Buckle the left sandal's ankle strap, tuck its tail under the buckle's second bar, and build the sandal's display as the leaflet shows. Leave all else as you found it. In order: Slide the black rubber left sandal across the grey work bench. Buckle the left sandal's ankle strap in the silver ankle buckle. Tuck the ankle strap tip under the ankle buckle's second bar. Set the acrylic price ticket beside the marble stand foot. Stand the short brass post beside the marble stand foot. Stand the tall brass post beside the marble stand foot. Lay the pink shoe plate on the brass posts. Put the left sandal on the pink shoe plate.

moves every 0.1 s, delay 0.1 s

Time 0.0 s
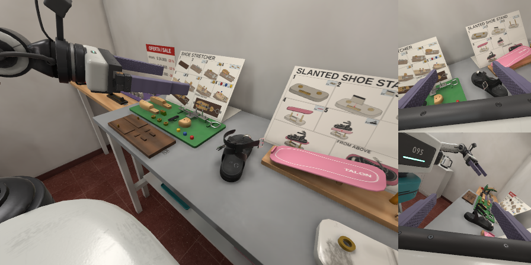C534 R578543265413507548543463582128e608579176 L485529348579529554554508416128e377537267 E545534

hold
E490502
E465507
E432514
E402520
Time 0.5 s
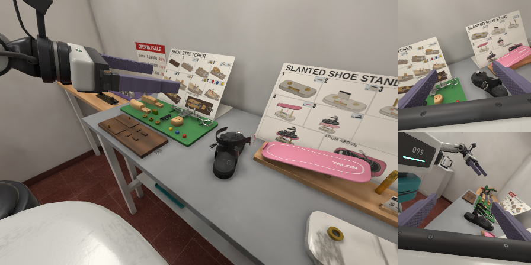C535 R575543272409507541536463586128e612578185 L475529346574529560561508421128e374536257 E541535

E385523
E386523
E405519
E438513
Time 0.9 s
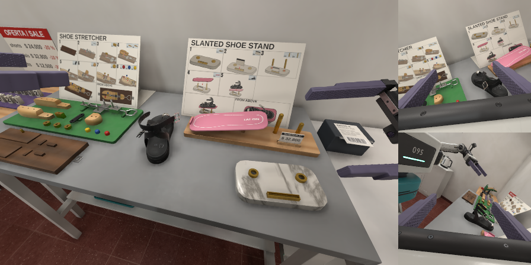C540 R545541302400507494492463592128e618576242 L422527321538529588590508458128e374534196 E513540

hold
hold
hold
hold
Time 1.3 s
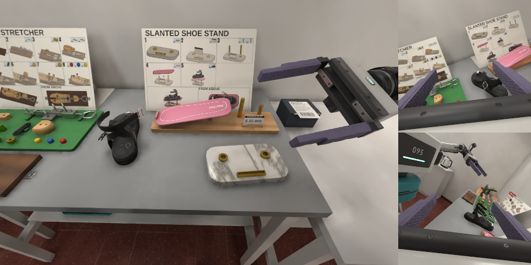C542 R533540308403507479478463590128e614575261 L408526308524529593596508473128e380533176 E504542

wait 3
R500497500 L500497500
R500491500e500491500 L500491500e500491500
R500484500e500483499 L500484500e500483499
R500478500e500478500 L500478500e500478500
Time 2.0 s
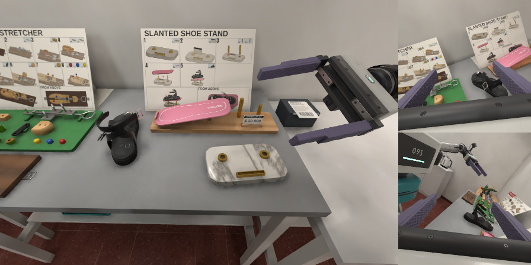C542 R533539308403507478477463590128e614575261 L408525308524529593596508473128e380533176 E504542

R500474500e500477502 L500474500e499477501
R500476500e500478501 L500477500e499479501
R500479500e500479500 L500479500e500480500
R500479500e500480500 L500478500e500479500
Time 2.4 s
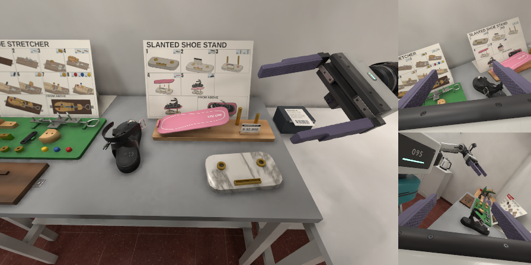C542 R533538308403507478477463590128e614574262 L408524308524529593596508473128e380533177 E504542

R500480500e500480500 L500479500e500480500
R500480500e500480500 L500480500e500480500
R500481500e500481499 L500481500e500480499
R500481500e500480499 L500481500e500480499
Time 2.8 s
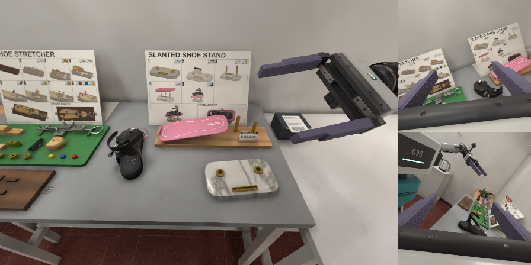C542 R532538308403507478477463590128e614574262 L408524308524529593596508473128e380532177 E504542

R500482500e500480499 L500482500e501480499
R500486500e500483498 L500486500e502482498
R500493500e500491498 L500493500
hold
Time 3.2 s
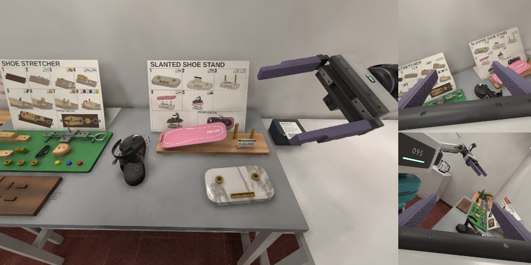C542 R533539308403507478477463590128e614575261 L408526308524529593596508473128e381533176 E504542

R500500500 L500500500
hold
hold
B500500502
B500500512
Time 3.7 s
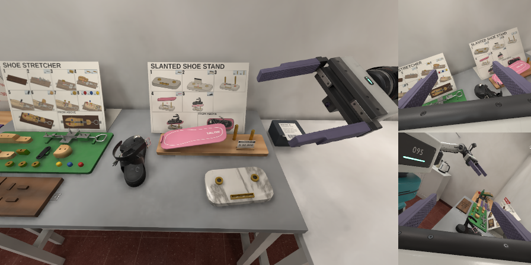C542 R533540308403507478477463590128e614575261 L408526308524529593596508473128e381533176 E504542

B500500529
R499500500 B500500545
R498500500 L498500499 B500500557
B500500562
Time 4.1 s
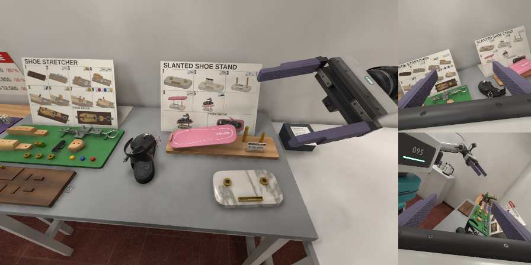C542 R532540308403507478477463590128e614575261 L408526308524529593596508473128e381533176 E504542

B500500561
B500500555
B500500543
B500500527
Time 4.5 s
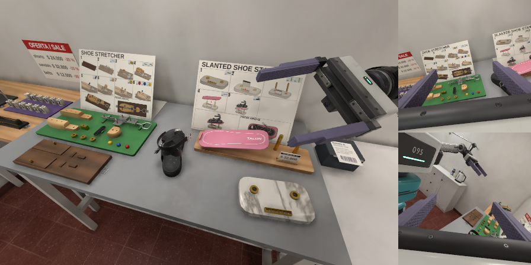C542 R532540308403507478477463590128e614575261 L407526308524529593596508473128e381533176 E504542

L501500501 B500500510
R502500500 L502500501
hold
hold
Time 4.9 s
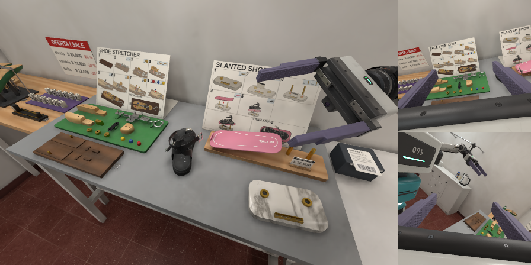C542 R532540308403507478477463590128e614575261 L408526308524529593596508473128e381533176 E504542

hold
E497501
E480505
E452513
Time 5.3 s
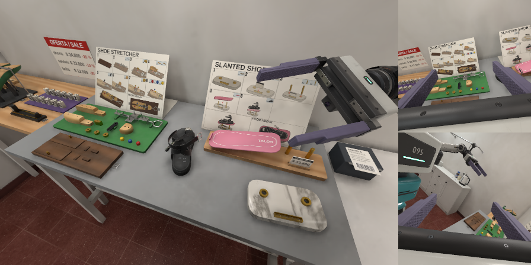C542 R532540308403507478477463590128e614575262 L407526307523529593596508474128e381533175 E503542

L500500500 E428520
E421522
E437517
hold
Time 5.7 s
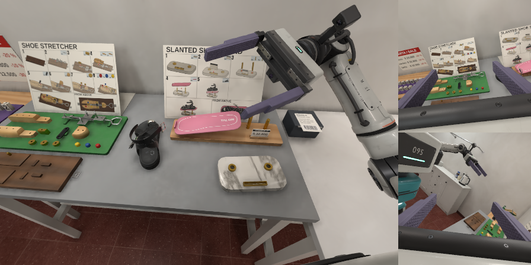C547 R507538315413507451452463579128e599573294 L388524278496529596600508502128e401531144 E487547

hold
hold
hold
hold
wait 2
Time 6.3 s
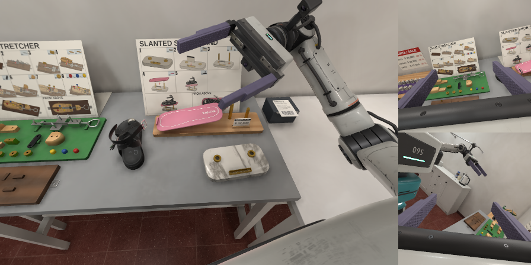C548 R500537315418507443445463575128e593573302 L384524268487529595599508511128e409531136 E482548

R505508506511499498500 L495502508499501496500
R509517512522498495500 L490505518498503491500
R511520515526497493500 L486510528496504486500
R512522516528496493460 L485514536494505484500
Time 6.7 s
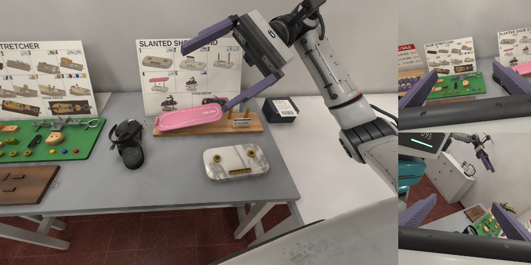C548 R502542319420523445442450564128e592570304 L381525274493532594600499508128e403529139 E482548

R513523517529494492460 L488519542492505483500
R514522517528492491460e501478508 L492523544490504484488
R514521517527491491460e507471507 L497526545489503486500
R515521518527490491460e512468504 L502527544488503487484
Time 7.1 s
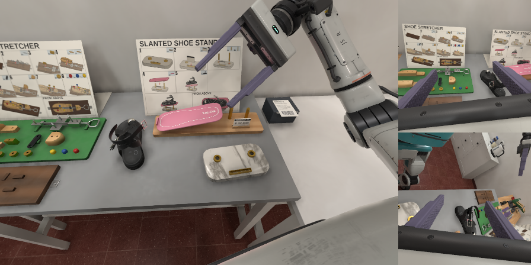C548 R508552326430554454430436532088e592561308 L376534292510545589597474502128e384525158 E482548

R516521518526488490460e510468503 L507528543487503488500
R515521518525487489460e506474502 L510530542487503490500
R515520518524486488473e504473502 L514531540486502492500
R516519518523484488500e502476502 L519531538485501494500
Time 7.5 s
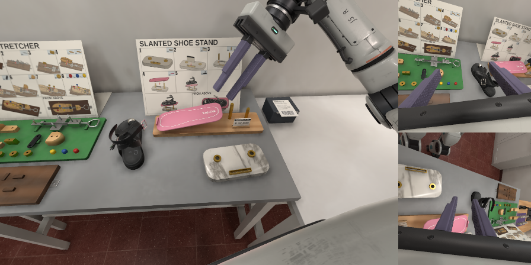C548 R515562334448579469418443492026e596548310 L380548311524559577591458504112e369536187 E482548

R517519519522483487500e498481503 L522531536485501495500
R517519519520483486500e498485502 L525531534484502496500
R516518518519482485500e497484503 L528531532484501498500
R517517518518482484500 L530532530484500500500
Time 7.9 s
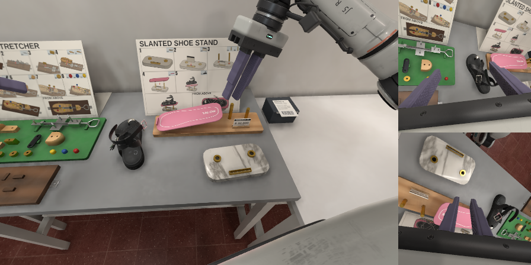C548 R522570342472595487416469455025e596539311 L390562327531574560587453513112e369546216 E482548

R516515518515483484500 L532531526483500501500
R513513516512485485500 L534530524483500502500
R507508509507491491500 L536529521483500504500
R503502502 L538528518483499506500
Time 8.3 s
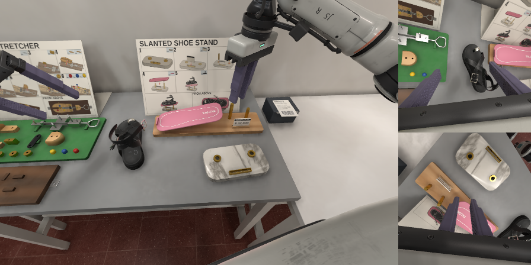C548 R529577350496600503427499432025e593536312 L405576339530587538588459524112e377546241 E482548

L540526515483498509500
L541524512484498511500
Re506486496 L541519509485497513500
Re505487497 L538515505487497514500
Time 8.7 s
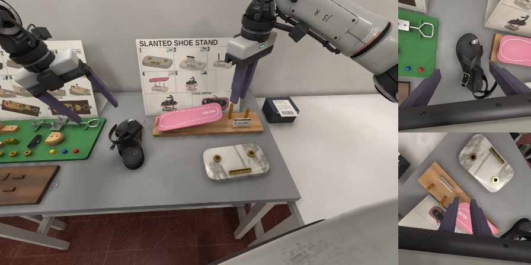C548 R529577350497600504427500432025e592536312 L423587345517598514591480535112e394542263 E482548

L531509502490497512500
L522505501494497509500
L511503501
L503501500499500501500
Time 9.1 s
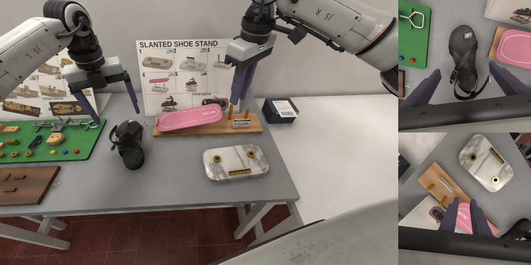C548 R529578350497600504427500432025e593533312 L435592346500600500591500541112e413538275 E482548

hold
hold
L499510500501501500494
L499522500501501500492
